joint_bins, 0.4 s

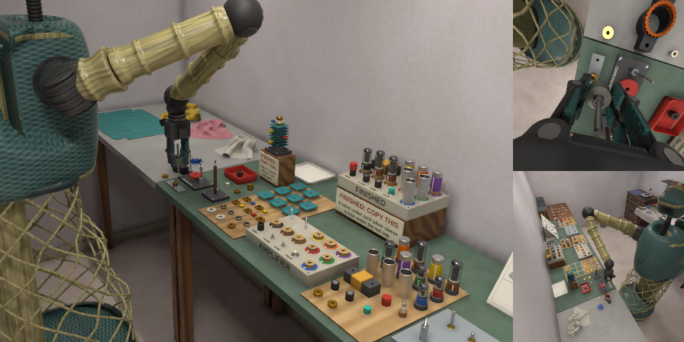R joints 119 27 44 137 86 50 11, 463 -70 108, -1 0 -100, 100 -1 -1, 35. Torso joints 696. Base. Camera -321 -1737 819, 52 77 -38, 83 -55 2

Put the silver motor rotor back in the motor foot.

124 129 129 103 144 129 98 58 128 128 128 128
